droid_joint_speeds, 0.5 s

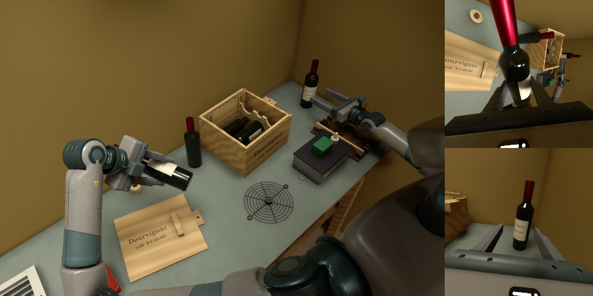R joints 16 42 -14 89 -135 12 0, 783 -439 110, 98 18 -10, 18 -98 -1, 86. L joints 43 56 -12 108 -79 98 68, 556 332 280, 17 -63 -76, 40 -66 63, 58. Torso joints 775. Base. Camera -34 425 989, 61 -29 -73, -45 -90 -2

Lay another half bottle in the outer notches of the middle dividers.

[0.00, -0.03, 0.03, -0.03, -0.03, -0.02, -0.01, 0.33, 0.42, -0.34, -0.50, -0.11, -0.07, -0.04, 0.95, 0.62, -0.001, 0.000, 0.000, 0.000]
